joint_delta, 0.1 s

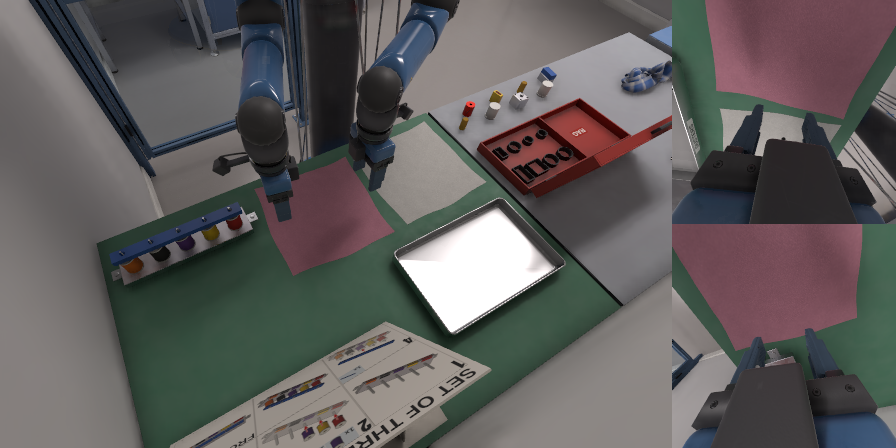R joints 9 -1 100 1 -99 -102, 422 -268 918, 0 2 -100, 100 5 0, 58. L joints -42 10 85 0 -95 -36, 396 -65 916, 0 -1 -100, -97 -22 0, 57. Torso joints 831. Base. Camera 869 -288 1530, -50 16 -85, 28 96 2

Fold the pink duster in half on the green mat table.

R498506475490521441500 L492502483500515483500 B500500500
